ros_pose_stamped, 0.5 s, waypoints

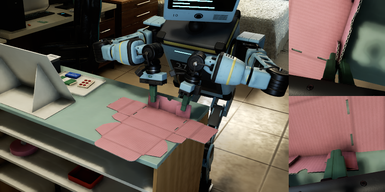R 488 -32 46, 12 13 -98, -2 -99 -13, 0. L 484 113 47, 11 -12 -99, -99 0 -11, 8. Base. Camera 1686 597 726, -78 -44 -44, -50 86 3
right_pose: {position: {x: 0.4879, y: -0.0322, z: 0.0463}, orientation: {x: -0.996, y: 0.016, z: -0.058, w: 0.066}}
right_gripper: {position: 0.0000}
left_pose: {position: {x: 0.4838, y: 0.1134, z: 0.0468}, orientation: {x: 0.702, y: -0.707, z: 0.082, w: 0.005}}
left_gripper: {position: 0.0075}
base: {forward: 0.0000, left: 0.0000, turn_left: 0.000}

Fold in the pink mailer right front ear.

right_pose: {position: {x: 0.5173, y: -0.0615, z: 0.0458}, orientation: {x: -0.996, y: 0.015, z: -0.056, w: 0.068}}
left_pose: {position: {x: 0.4853, y: 0.1133, z: 0.0401}, orientation: {x: 0.704, y: -0.706, z: 0.079, w: 0.003}}
left_gripper: {position: 0.0000}
base: {forward: 0.0001, left: 0.0001, turn_left: 0.000}
